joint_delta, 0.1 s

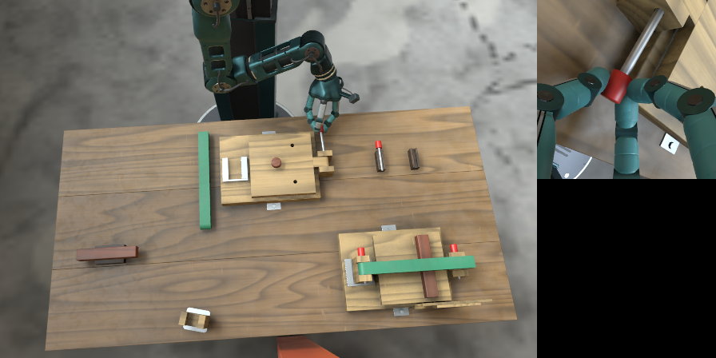R joints -101 -10 126 -27 -88 150, 175 258 44, 68 -11 -73, 25 -90 36, 8, tips 0 -24 157, 8 4 151, -4 2 148. Torso joints 714. Base. Camera 716 165 1221, -30 -3 -95, -8 100 -1

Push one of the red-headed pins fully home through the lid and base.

R536508506526497477492t500526489i493495496m516490489 B500500500
